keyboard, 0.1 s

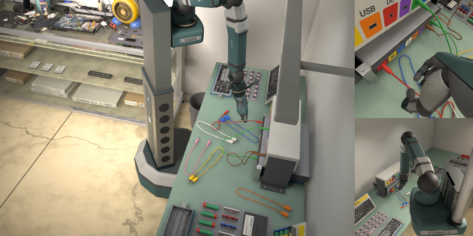R 353 1163 1239, 33 88 34, -9 39 -92, 12, tips 18 28 106, 17 66 108, 6 43 74. Base. Camera 1255, 0 69 72, 100 0 0

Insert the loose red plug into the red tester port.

> a12 f5 w9 k3 q6 j1
